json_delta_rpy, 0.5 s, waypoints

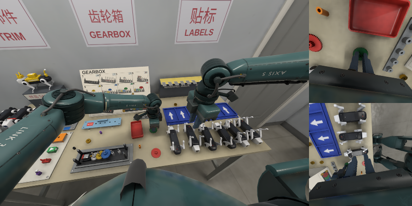R 341 -203 202, -1 0 -100, -100 -8 1, 21. L 462 -54 19, 0 1 -100, 100 0 0, 12. Base. Head -8 42. Camera 112 -12 533, 74 -10 -67, -14 -99 0

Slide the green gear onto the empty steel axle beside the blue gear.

{"right": {"position": {"x": -0.2, "y": -0.4, "z": 0.2}}, "left": {"position": {"x": -9.7, "y": 18.9, "z": 53.3}, "grip": 0.00}, "base": {"forward": 0.1, "left": 0.1, "turn_left": 0.0}, "head": {"pan": 0.0, "tilt": -0.1}}
